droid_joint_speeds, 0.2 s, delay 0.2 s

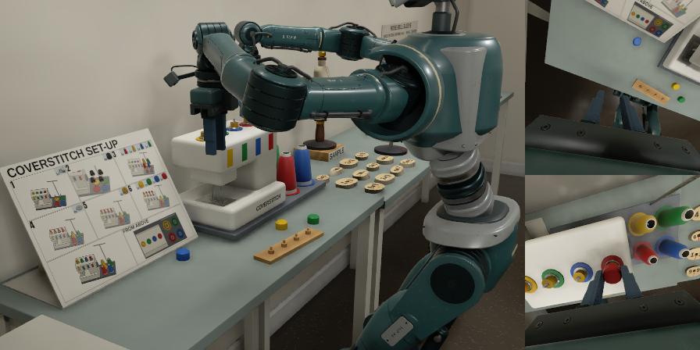R joints 98 15 -89 65 -85 95 -129, 557 -69 279, 1 0 -100, 0 -100 0, 31. L joints 117 79 -101 119 -77 101 -131, 356 356 300, 0 -1 -100, 16 -99 1, 30. Torso joints 376. Base. Camera -335 1295 599, 50 -81 -30, -85 -53 0

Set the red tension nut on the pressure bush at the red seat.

[0.01, 0.00, -0.02, 0.01, 0.01, -0.01, 0.97, 0.99, 0.00, 0.00, 0.00, 0.00, 0.00, 0.00, 0.00, 0.73, 0.000, 0.000, 0.000, 0.00]
